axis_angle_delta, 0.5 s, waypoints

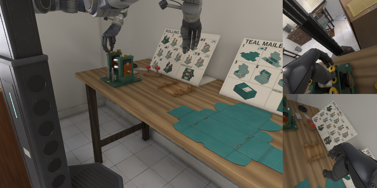R 375 -374 247, 0 0 -100, 94 35 0, 44, tips 15 17 124, 22 76 126, 4 76 126, -13 76 121, -27 78 109. L 409 105 178, 0 -1 -100, 100 7 0, 18, tips 16 -30 124, 24 -64 125, 6 -63 124, -10 -43 55, -22 -42 51. Base. Camera -405 -717 411, 74 54 -41, 59 -81 0

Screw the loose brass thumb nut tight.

right position: 0.0 0.0 0.0; thumb: 0.0 0.0 0.0; index: 0.0 0.1 0.0; middle: 0.0 0.0 0.0; little: 0.0 0.0 0.0
left position: -0.1 0.0 0.5; rotation: 0.19 -0.01 0.98 3.1; gripper: 1.6; thumb: 0.0 0.0 0.0; middle: 0.0 0.0 0.0; ring: 0.0 0.0 0.0; little: 0.0 0.0 0.0
base: 0.0 0.0 0.0
